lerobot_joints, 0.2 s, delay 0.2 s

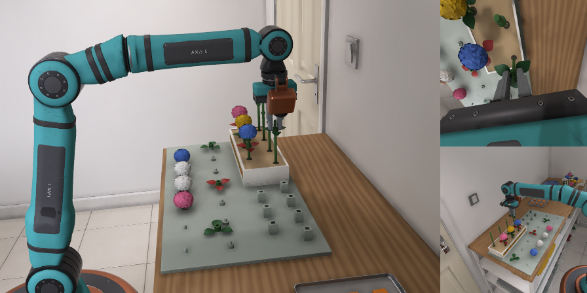R joints -6 8 83 0 89 92, 735 66 176, 0 0 -100, 100 7 0, 14. Camera 572 -1054 595, 1 92 -39, 100 -3 -7
{"j1.pos": -5.6, "j2.pos": 7.8, "j3.pos": 82.7, "j4.pos": 0.1, "j5.pos": 89.3, "j6.pos": 91.7, "grip.pos": 13}

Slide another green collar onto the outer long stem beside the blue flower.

{"j1.pos": -5.6, "j2.pos": 7.8, "j3.pos": 82.8, "j4.pos": 0.1, "j5.pos": 89.3, "j6.pos": 91.7, "grip.pos": 27}
